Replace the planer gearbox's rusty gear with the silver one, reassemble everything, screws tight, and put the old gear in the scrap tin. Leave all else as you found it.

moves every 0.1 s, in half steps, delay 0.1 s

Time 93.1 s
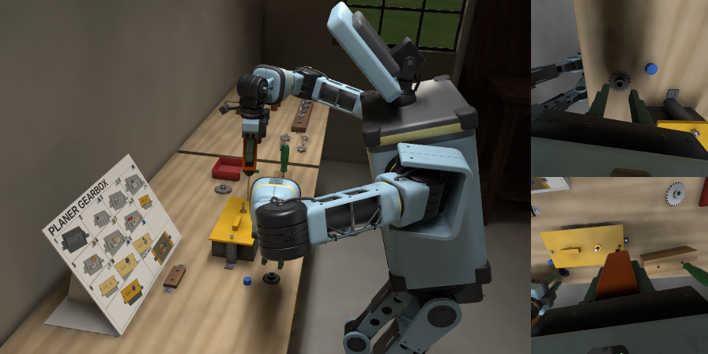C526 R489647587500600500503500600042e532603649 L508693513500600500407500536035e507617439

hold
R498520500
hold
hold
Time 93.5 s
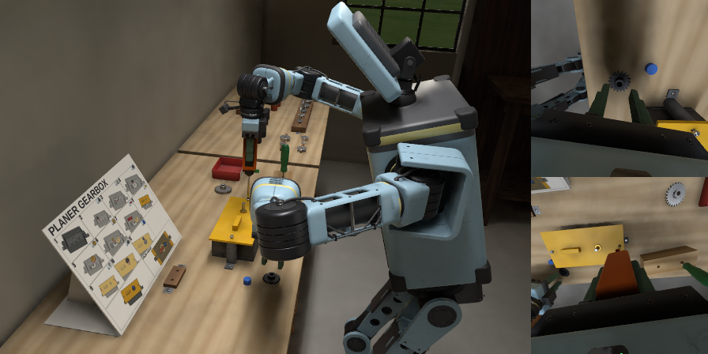C526 R489646587500600500503500600042e532603649 L508693513500600500407500536035e507617439

hold
R498520500
hold
hold
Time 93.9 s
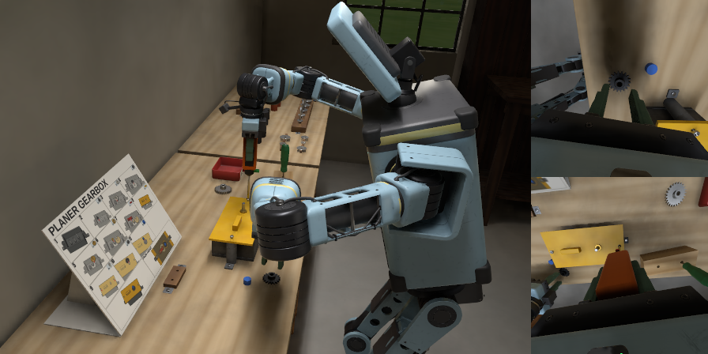C526 R489646587500600500503500600042e532603649 L508693513500600500407500536035e507617439

hold
hold
hold
hold
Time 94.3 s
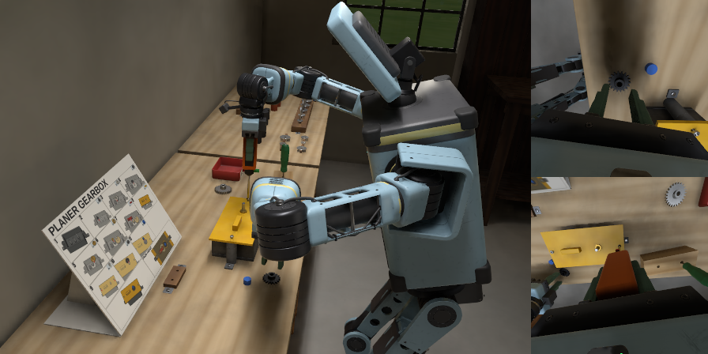C526 R489646586500600500503500600042e532603649 L508693513500600500407500536035e507617439

hold
hold
hold
hold
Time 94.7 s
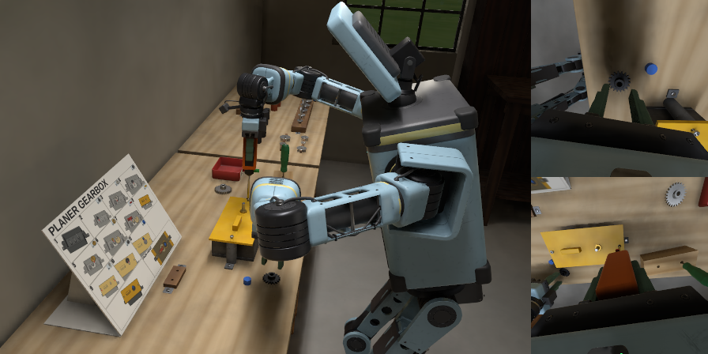C526 R489646586500600500503500600042e532603649 L508693513500600500407500536035e507617439

hold
R500508500 L498486502500498500500
R500492502 L495470505500496500500
R503474504 L488446514500494500500
